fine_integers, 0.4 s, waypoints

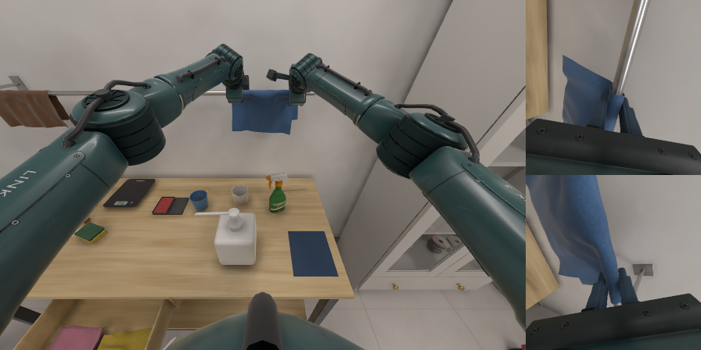R 806 -108 1264, 89 1 -46, 46 1 89, 19. L 802 88 1266, 84 1 -54, 54 0 84, 20. Base. Head 0 38. Camera 116 0 1427, 79 0 -62, 0 -100 0
80589,-10814,126422,15442,15615,9473,1863,80247,8811,126592,16112,16236,8897,1952,0,0,0,-9,6632

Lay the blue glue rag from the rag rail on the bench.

80332,-10814,126575,15416,15633,9448,1600,80028,8801,126897,16108,16181,8941,1701,-5,0,0,-9,6638
